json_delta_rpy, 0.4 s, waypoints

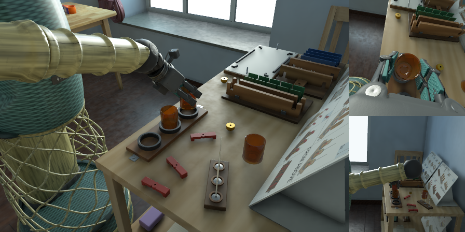R 572 186 891, 23 62 -75, 93 -35 -1, 53. Camera 953 -481 1343, -45 68 -57, 85 53 -4

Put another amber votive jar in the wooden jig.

{"arm": {"position": {"x": 0.0, "y": 0.0, "z": -10.0}, "rotation": {"roll": -0.3, "pitch": 0.0, "yaw": -1.2}, "grip": 0.39}}
